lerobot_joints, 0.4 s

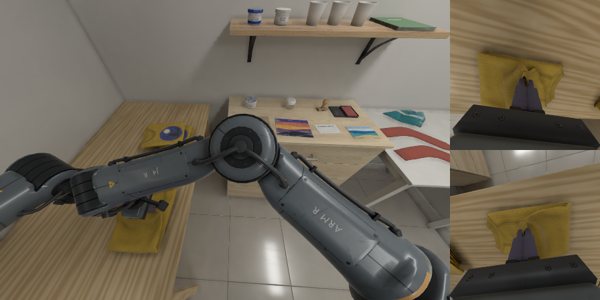R joints 111 -13 -118 70 -66 23 117, 520 98 121, 12 -2 -99, -83 54 -10, 4. L joints 109 29 -117 85 -69 14 23, 584 195 121, 10 -3 -99, 83 -54 11, 5. Torso joints 317. Base. Head -30 50. Camera 227 -39 667, 56 -32 -77, -50 -87 0
{"right_j1.pos": 110.8, "right_j2.pos": -13.0, "right_j3.pos": -117.7, "right_j4.pos": 70.0, "right_j5.pos": -65.9, "right_j6.pos": 23.2, "right_j7.pos": 117.5, "right_grip.pos": 4, "left_j1.pos": 109.2, "left_j2.pos": 28.8, "left_j3.pos": -117.3, "left_j4.pos": 85.1, "left_j5.pos": -68.5, "left_j6.pos": 14.3, "left_j7.pos": 23.2, "left_grip.pos": 5, "t1.pos": 317.4, "forward.pos": 0.0, "left.pos": 0.0, "turn_left.pos": 0.0, "pan.pos": -30.0, "tilt.pos": 49.9}

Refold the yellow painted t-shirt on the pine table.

{"right_j1.pos": 108.5, "right_j2.pos": -12.8, "right_j3.pos": -120.8, "right_j4.pos": 66.1, "right_j5.pos": -64.5, "right_j6.pos": 22.7, "right_j7.pos": 113.8, "right_grip.pos": 4, "left_j1.pos": 106.3, "left_j2.pos": 23.9, "left_j3.pos": -117.8, "left_j4.pos": 77.9, "left_j5.pos": -66.5, "left_j6.pos": 13.8, "left_j7.pos": 21.7, "left_grip.pos": 5, "t1.pos": 317.4, "forward.pos": 0.0, "left.pos": 0.0, "turn_left.pos": 0.0, "pan.pos": -30.0, "tilt.pos": 49.9}
